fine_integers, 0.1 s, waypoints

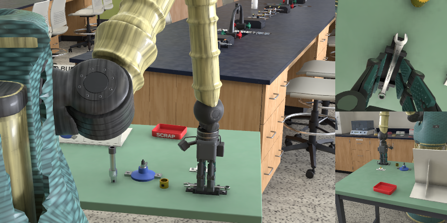R 498 -481 890, 0 1 -100, 98 -19 0, 30. Camera -848 -328 1575, 95 -3 -32, -3 -100 0
49811,-48114,89016,-24217,-19990,-112,2983

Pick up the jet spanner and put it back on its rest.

49782,-48095,89082,-24047,-20170,-85,0
